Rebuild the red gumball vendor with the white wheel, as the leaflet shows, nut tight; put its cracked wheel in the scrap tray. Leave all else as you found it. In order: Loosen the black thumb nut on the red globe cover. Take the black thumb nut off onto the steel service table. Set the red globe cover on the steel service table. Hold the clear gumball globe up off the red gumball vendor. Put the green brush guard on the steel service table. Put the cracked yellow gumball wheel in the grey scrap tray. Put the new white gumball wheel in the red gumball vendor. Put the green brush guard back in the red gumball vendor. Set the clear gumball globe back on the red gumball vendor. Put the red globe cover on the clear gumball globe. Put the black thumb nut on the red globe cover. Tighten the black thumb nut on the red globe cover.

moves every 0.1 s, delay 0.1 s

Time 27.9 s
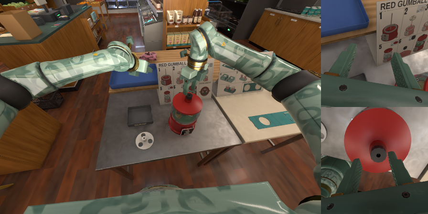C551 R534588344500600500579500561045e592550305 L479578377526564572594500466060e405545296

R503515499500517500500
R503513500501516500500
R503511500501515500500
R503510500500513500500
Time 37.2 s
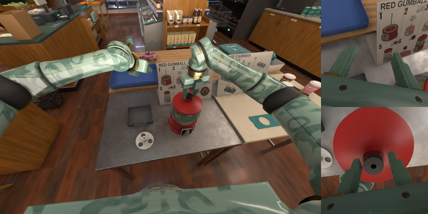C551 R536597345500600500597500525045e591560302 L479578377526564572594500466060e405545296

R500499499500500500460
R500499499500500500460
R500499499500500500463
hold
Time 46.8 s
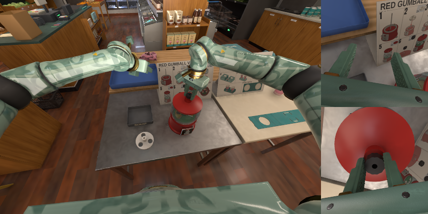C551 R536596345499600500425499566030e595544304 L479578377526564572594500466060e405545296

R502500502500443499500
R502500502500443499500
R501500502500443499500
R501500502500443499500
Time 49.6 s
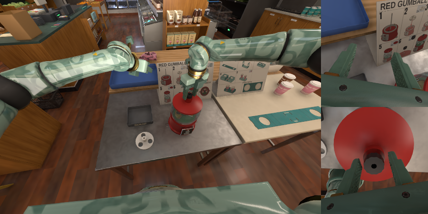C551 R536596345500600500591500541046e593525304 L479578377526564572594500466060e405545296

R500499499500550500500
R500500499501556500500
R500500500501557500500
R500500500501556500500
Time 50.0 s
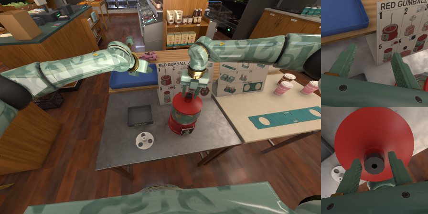C551 R536596345500600500595500468046e593528304 L479578377526564572594500466060e405545296

R500499500501556500500
R500499499500556501500
R500500499501557501500
R500500499501556500500
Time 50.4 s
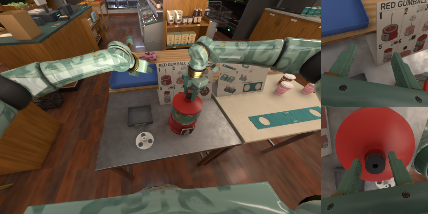C551 R536596345500600500538500407046e594531304 L479578377526564572594500466060e405545296

R500500500500557500500
R500499500500557500500
R500499499501556500500
R500500499501556500500
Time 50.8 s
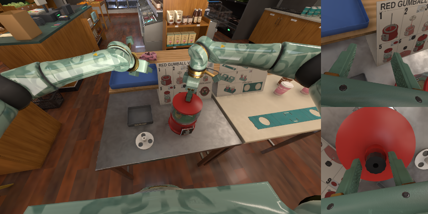C551 R536596345500600500454500411046e594534304 L479578377526564572594500466060e405545296

R500500500501556500500
R501500500500556500500
R501499499500556500500
R500499499501556500500
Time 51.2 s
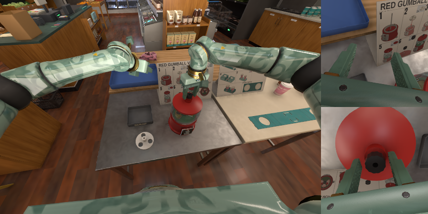C551 R536596345500600500403500477046e595538304 L479578377526564572594500466060e405545296

R500500499501556500500
R500500499500557500500e499514500
R500500500500557500500
R500500500501557500500
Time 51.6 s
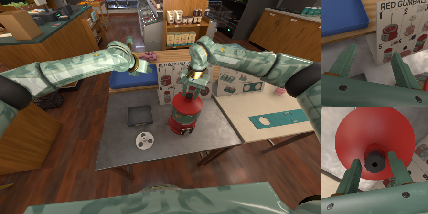C551 R536596345500600500419500559046e595543304 L479578377526564572594500466060e405545296

R500500499501556500500
R500499499500555500500
R500499500500557500500
R500500500500557500500
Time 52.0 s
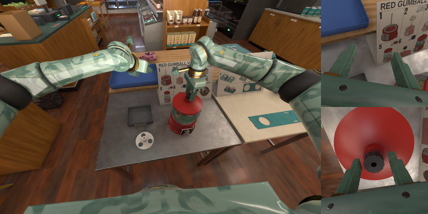C551 R536596345500600500492500600046e595548304 L479578377526564572594500466060e405545296

R499500500501556500500
R499499499501556500500
R500499499500554500500
R500500500500550500500
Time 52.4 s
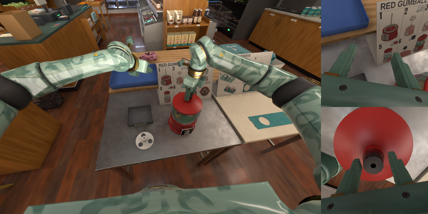C551 R536596345500600500570500571046e594553303 L479578377526564572594500466060e405545296

R500500500501544500500e494519498
R500500499500527500500
hold
R500499500500501500500
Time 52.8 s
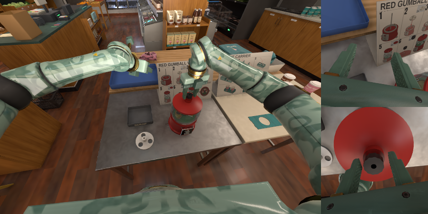C551 R536596345500600499597500526046e592559303 L479578377526564572594500466060e405545296

hold
R500499499501500500460
R500500499500500500460
R500500499500499500460
R502500501500500500490
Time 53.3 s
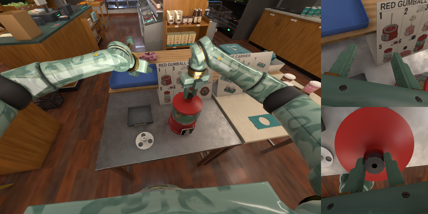C551 R536596345500600500597500525031e591560303 L479578378526564572594500466060e405545296

R502500500500496500490
R501500500500476500490
R501500500500455500500
R501500500500445499500
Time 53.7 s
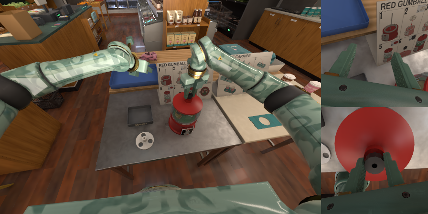C551 R536596345499600500591501541031e592559303 L479578378526564572594500466060e406545296

R502500500500443499500
R502500500500443499500
R502500500500443499500
R502500501499443499500
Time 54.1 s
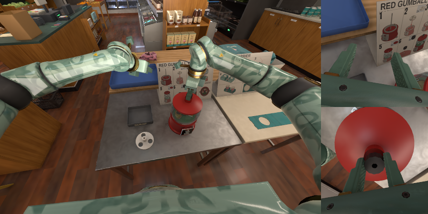C551 R536596345499600500531500595031e594553303 L479578378526564572594500466060e406545296

R502500501500443499500
R502500501500443499500
R502500501500443499500
R502500501500443499500
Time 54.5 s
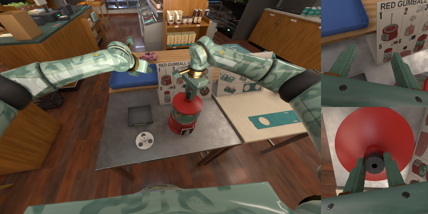C551 R536596345500600500448500586031e595547304 L479578378526564572594500466060e406545296

R502500501500443499500
R502500501500443499500
R501500501500443499500
R501500501500443499500
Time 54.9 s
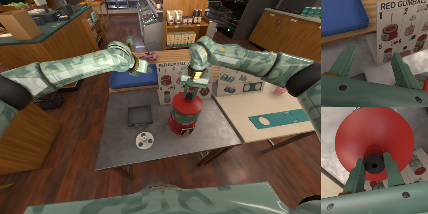C551 R536596345499600500401499516031e595542304 L479578378526564572594500466060e405545296

R501500501500443499500
R501500501500443499500
R501500501500442499500
R501500501500443499500
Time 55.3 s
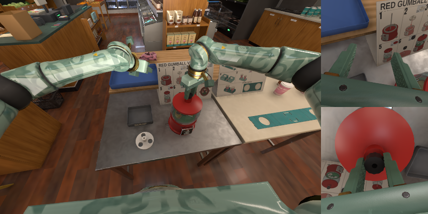C551 R536596345499600500423499436031e595537304 L479578378526564572594500466060e405545296

R501500501500443499500
R500500501500443499500
R500500501500443499500
R500500501500443499500
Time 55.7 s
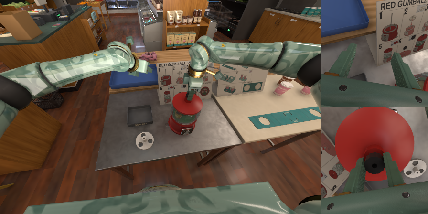C551 R536596345499600500499500400031e595533304 L479578378526564572594500466060e405545296

R500500500500443499500
R500500500500443499500
R500500500500443499500
R500500500500444499500
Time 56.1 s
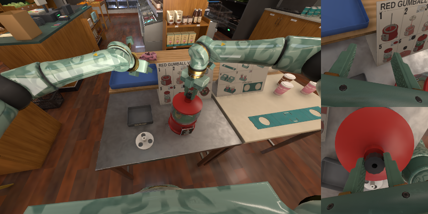C551 R536596345499600500576501435031e594529304 L479578378526564572594500466060e405545296

R500500500500444499500
R500498500500444499500
R500496499499448500500
R500496499499468500500
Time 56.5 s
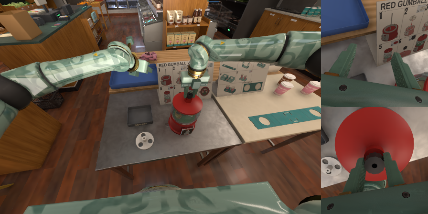C551 R535596345500600500599500515031e593526304 L479578377526564572594500466060e405545296

R500498500500488500500
hold
hold
R500493499
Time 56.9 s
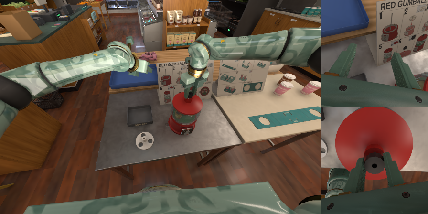C551 R535595345500600500590500543031e593525304 L479578377526564572594500466060e405545296

R502486498e498484497 L502500498
R511481495500501500500e504471490 L513501491500502500500
R520479490e505456482 L526503483499504500500
R533486484500502500500e516465477 L538505475499507501500
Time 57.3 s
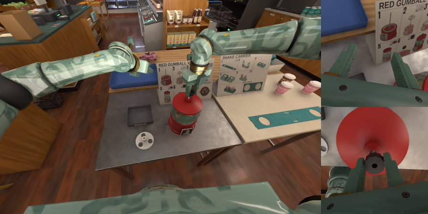C551 R537590344500600500591500542031e594518301 L481579376527564572594500465060e406545296

R543498480499503500500e533492476 L545505471499509501500
R544514479499503500500e541515478 L548506469499511500500
R541526481500503500500e536522481 L549506469500512500500
R536535482499504499500e530526484 L548507469500512500500
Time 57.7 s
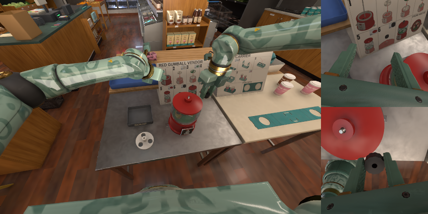C551 R553589336499600500592501539031e606512291 L499581364536565567588500453060e413546299

R532538483500504499500e527528484 L547506468500512499500
R529541485500503500500e523528485 L547506469500512499500
R528542486500503500500e521530485 L546505469501511499500
R526544488500504500500e515529487 L538505474501508499500
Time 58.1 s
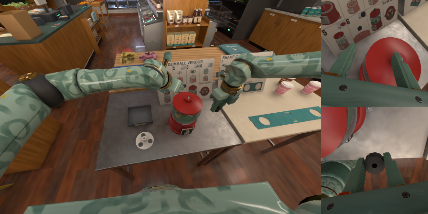C551 R568606329499600500594501534031e618524284 L521584351547565559578500438060e424549302

R523546490500504500500 L529503481500505499500
R516548493501503500500 L515501490500502500500
R510550495501503500500
R505551497500503500500
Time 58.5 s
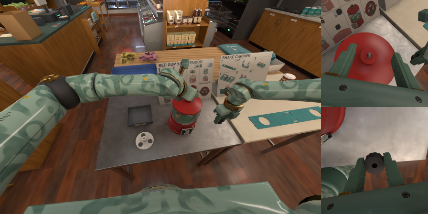C551 R578627325499600500596501529031e622536281 L533586342552564556573500432060e433551303

R502551499500502500500
R500546500501502500500
R499539500
R499527500
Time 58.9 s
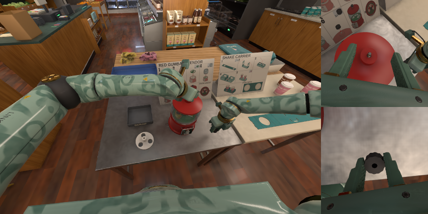C551 R580649324500600499597500525031e618546286 L533586342552564556573500431060e433551303

R499516500
R499507500
R499502499
hold
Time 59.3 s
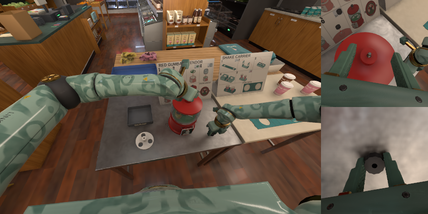C551 R580658324500600500597500524031e615552288 L533586342552564556573500431060e433551303

hold
L503511503
L505523508
L506529510
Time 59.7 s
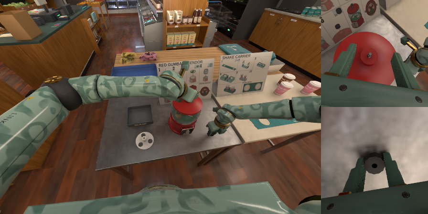C551 R580658324500600500597500524031e615552288 L534590343552564556573500431060e434552303

L505528509
L504520506
L502513504
L501506502
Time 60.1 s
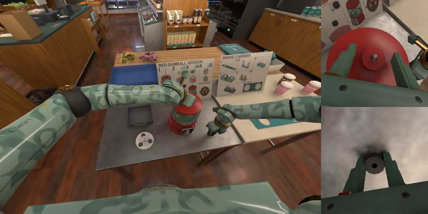C551 R580658324500600500597500524031e615552288 L536600347552564556573500431060e437558301

hold
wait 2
L500500499
R500500500500500501515 L500500499500500499460
L500499499500500500460
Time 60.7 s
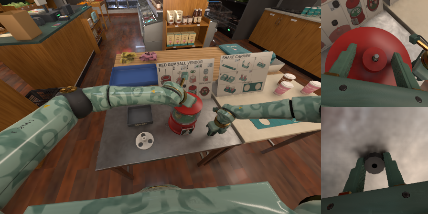C551 R580658324500600500597500524031e615552288 L537601348553564556573500431060e438559301

R500499500500500500500 L500499500500500500460
L500499500500500500463
hold
hold
R500491500500502500500 L500492499
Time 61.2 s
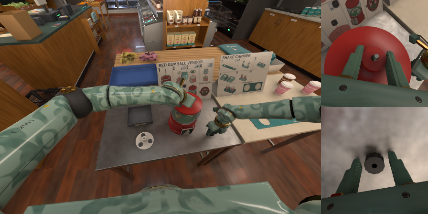C551 R580658324499600500597501524046e615552288 L537601348553564556573500431037e437559301

R500476500500504500500 L500480499
R500463500500515499500 L500469499
R499455500501532498500 L499463499
R498454502501544498500e512487487 L493464497500499500500
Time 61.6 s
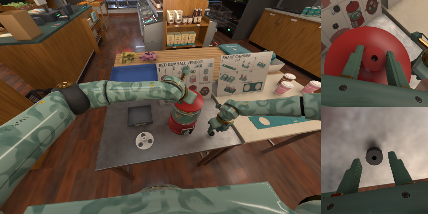C551 R580648325500600500599500514046e618547285 L537594348553564556573500431037e437554302

R496456504501549498500 L483468494499497500500
R495460504501550497500 L470477490499495501500
R494463506502549497500 L457487486499494501500
R492466507503548498500 L450499484498492501500
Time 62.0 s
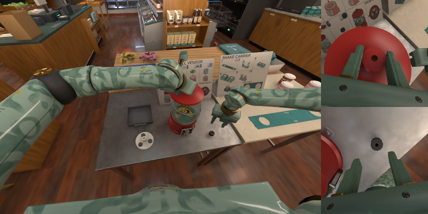C551 R578629326503600501584498446046e622541281 L529580345550565557576500435037e430546303

R490467508503549498500 L448510484497491502500e460505490
R489469509504549498500 L450518485498491502500
R488471511504548498500 L452523486498490501500
R487471512505548499500 L453527486498489501500
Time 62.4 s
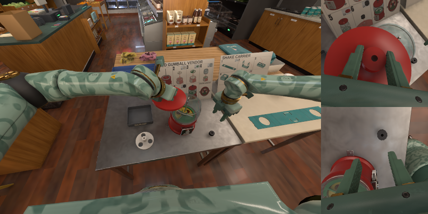C551 R575615330507600502526500403046e621538282 L508583338541567561583500444037e413547299

R487471512505548499500 L454529486499489501500
R485471514506548498500 L455531486499489501500
R482473517506548498500 L455532486499488501500
R477479520507548499500e476491522 L455532487500488501500
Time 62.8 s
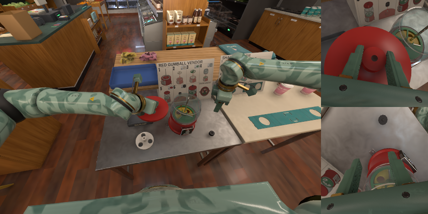C551 R569602335511599502454507411046e616535288 L488595333531569566591499459037e399554291

R473489524507548499500e471496525 L456532487500488501500
R474502524507542499500e470504524 L456532487500489501500
R479515519506533499500e474509519 L457531487501489500500
R487524511504522499500e484514511 L458532487501489500500
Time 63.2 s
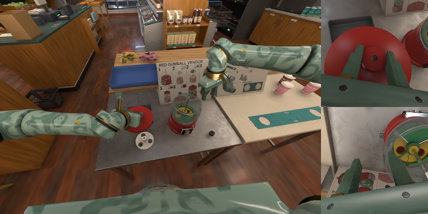C551 R558597345515599502408514463046e605533298 L468609327518569570597500475037e387561280

R495528503502510500500 L458533487501489500500
R500525500 L460534488502490500500
R501519499 L461535488502491500500
R500511499501499500500 L464538488502492500500
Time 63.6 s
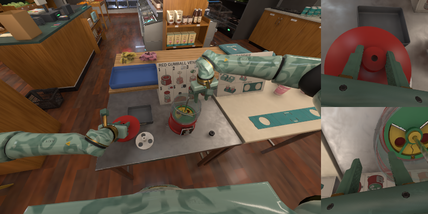C551 R554608348516599502403516483046e600540301 L450624322507567574600500491037e378567267

R500504499 L467541490502492500500
L475541492502494500500
L487538495501496500500e506514497
L495531497e509513503
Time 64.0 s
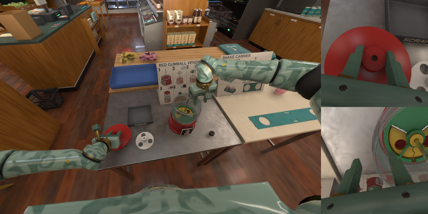C551 R555611348516599503403516482046e600541301 L436642318498564577600500502037e376572258

L499520498500499500500e507509502
L500510499
L500503499
hold
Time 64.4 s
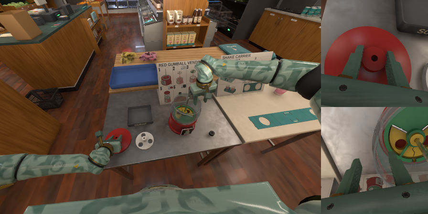C551 R555611348516599503403516482046e600541301 L434652318497564577600500504037e378577259

R500500500
hold
R500500500500500500460 L500502499499500500523
R500500500500500500460
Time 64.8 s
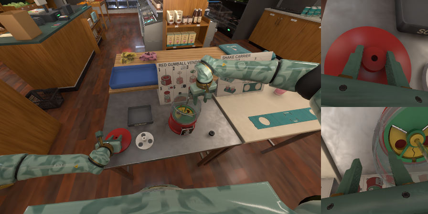C551 R555611348516599503403516482046e600542301 L434652318497564577600500504042e378577259

R500499500500500500460
R500499499 L501500499500500500500
hold
hold
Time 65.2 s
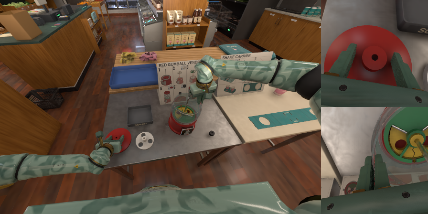C551 R555611348516599503403516482004e600542301 L434652317497564577600500504060e379577259

R500491500 L500493497
R500476500 L500481491
R500461500 L504474490500501500500
R500452500 L512476493500502500500
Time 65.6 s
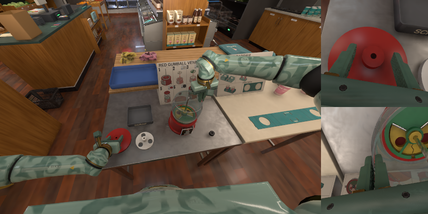C551 R555605348516599503403516482004e600539301 L435647315497564577600500504060e377575257

R500446500 L525480499499504501500
R500445500 L540483504498507501500
R500447500 L549484507497510500500e521506528
R500449500 L553484508497512500500e524503532
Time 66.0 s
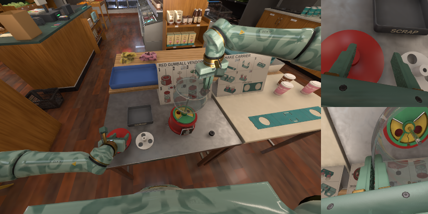C551 R555582348516599503403516482004e601527300 L448639315503566575600501496060e379576261

R505454502 L553484509498513500500
R515462505 L553484509498514500500
R528475508500501500500 L553485509498515500500
R541488512 L554485510499516499500
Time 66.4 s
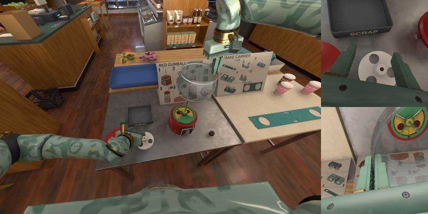C551 R559564350516599503403516482004e600516297 L472632319517569570597501475060e391577274

R546503514 L552486512500515499500
R545517515 L551486513500515499500
R541529515 L551487515501515498500
R536535514 L550488518502514498500
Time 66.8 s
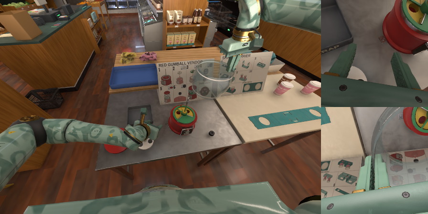C551 R579568356516599503403516483004e606517293 L494626325533569564589500454060e404574286

R532539513 L549488519502514498500
R530541513 L549488519502513498500
R527543513500499500500 L547490519502511498500
R524545512 L544492518503509498500
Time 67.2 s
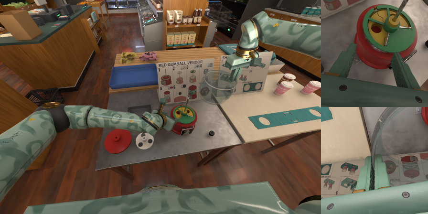C551 R593585362516599503403516483004e609526293 L517622333547566558578500437060e419569295

R520547511 L536499518502506498500
R516549510 L526510518501503499500
R510550508 L518517518
R504552506 L515519517
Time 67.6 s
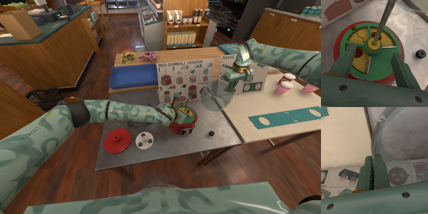C551 R602607367516599502403516483004e607538296 L531624341552564556573500432060e433567298

R499546504 L512516514
R497536501 L508513510
R496522500 L504507505
L501502502
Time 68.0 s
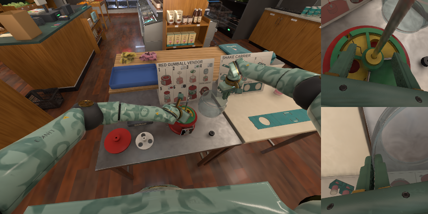C551 R602625369516599502403517482004e602549299 L537630347552564556573500432060e442570297

R498501499 L499500500
hold
hold
R499499499500500501500
L500500500500501500460
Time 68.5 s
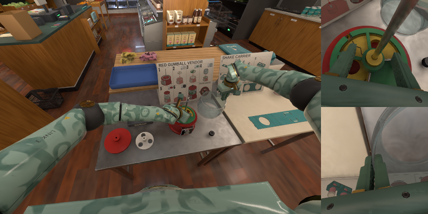C551 R602627369516599503403516482004e602550299 L537630347552564556573500432060e443570297

L500500500500501500460
L500499499500500500460
L499500499500499500490
R500498500 L499497499500500500490
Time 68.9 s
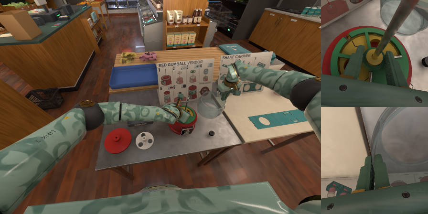C551 R602627369516599503403516482004e602550299 L537630347553564556573500431035e443570297

L500485499500500500490
L500471500
L500459500
L499451499
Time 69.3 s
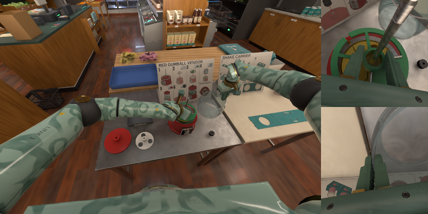C551 R602626369516599503403516482004e602550299 L537622347553564556573500432035e441566299

L500448499
L500448500
L500451500
L499456498
